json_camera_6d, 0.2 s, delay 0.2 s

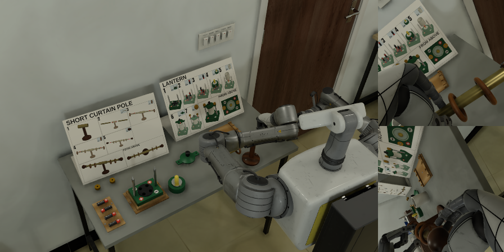R 484 -17 1953, -61 19 -77, -61 51 61, 46, tips 13 20 134, 26 82 135, 7 82 136, -11 43 70. L 349 34 1881, -1 73 69, 53 58 -61, 4, tips 16 -35 134, 17 -63 136, 7 -49 68, -11 -47 60. Base. Camera 1441, 1 -73 -68
{"right": {"position": [0.484, -0.017, 1.953], "rotation": [-0.510, -0.838, 0.192, -0.611, 0.511, 0.605], "gripper": 0.046, "thumb": [0.013, 0.020, 0.134], "index": [0.026, 0.082, 0.135], "middle": [0.007, 0.082, 0.136], "ring": [-0.011, 0.043, 0.070]}, "left": {"position": [0.349, 0.034, 1.881], "rotation": [0.846, -0.359, 0.394, 0.533, 0.585, -0.612], "gripper": 0.004, "thumb": [0.016, -0.035, 0.134], "index": [0.017, -0.063, 0.136], "middle": [0.007, -0.049, 0.068], "ring": [-0.011, -0.047, 0.060]}, "base": [0.000, 0.000, 0.000]}

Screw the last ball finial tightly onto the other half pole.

{"right": {"position": [0.483, -0.021, 1.950], "rotation": [-0.091, -0.771, -0.630, -0.854, -0.266, 0.448], "gripper": 0.046, "thumb": [0.013, 0.019, 0.134], "index": [0.026, 0.082, 0.135], "middle": [0.007, 0.082, 0.135], "ring": [-0.011, 0.043, 0.071]}, "left": {"position": [0.347, 0.035, 1.881], "rotation": [0.846, -0.357, 0.395, 0.532, 0.585, -0.612], "gripper": 0.000, "thumb": [0.022, -0.068, 0.120], "index": [0.023, -0.032, 0.120], "middle": [0.007, -0.049, 0.068], "ring": [-0.011, -0.046, 0.060]}, "base": [0.000, 0.000, 0.000]}
